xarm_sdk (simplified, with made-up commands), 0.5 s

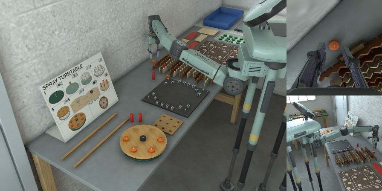R 720 -462 62, 0 0 -100, -90 -43 0, 40. Base. Camera 499 1400 992, 13 -82 -56, -99 -15 -1
arm.set_servo_cartesian([719.8, -461.8, 62.2, 179.8, 0.1, -64.3])
arm.set_gripper_position(283)
base.move(0.0, 0.0, 0.0)

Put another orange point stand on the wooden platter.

arm.set_servo_cartesian([719.9, -460.9, 24.7, 179.7, 0.0, -64.3])
